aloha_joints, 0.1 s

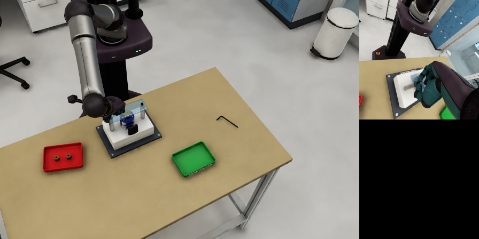R joints 37 52 29 61 -5 104 -148, 517 -160 153, 0 -1 -100, -74 67 -1, 0, tips 17 36 105, 19 55 108, 7 43 71, -10 40 63, -21 39 57. Torso joints 672. Base. Camera 1347 -325 1255, -52 29 -80, 43 90 5
[0.638, 0.901, 0.504, 1.060, -0.081, 1.823, -2.592, 0.00, 0.017, 0.036, 0.105, 0.019, 0.055, 0.108, 0.007, 0.043, 0.071, -0.010, 0.040, 0.063, -0.021, 0.039, 0.057, 0.672, 0.000, 0.000, 0.000]

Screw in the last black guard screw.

[0.754, 0.811, 0.458, 1.209, 0.195, 1.551, -2.183, 0.00, 0.018, 0.041, 0.103, 0.020, 0.049, 0.105, 0.007, 0.043, 0.069, -0.010, 0.040, 0.061, -0.021, 0.040, 0.055, 0.672, 0.000, 0.000, 0.000]
